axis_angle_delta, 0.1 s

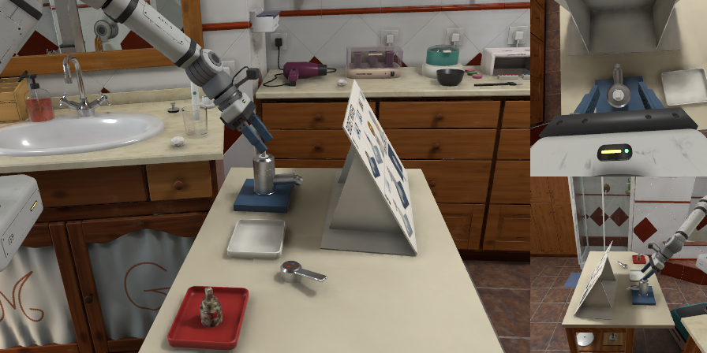R 723 133 154, 57 -18 -80, -30 -95 0, 71. Camera 589 -966 533, 11 91 -39, 99 -14 -4

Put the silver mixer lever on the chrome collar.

position: 0.0 -2.2 1.8; rotation: 0.00 0.03 -1.00 2.0
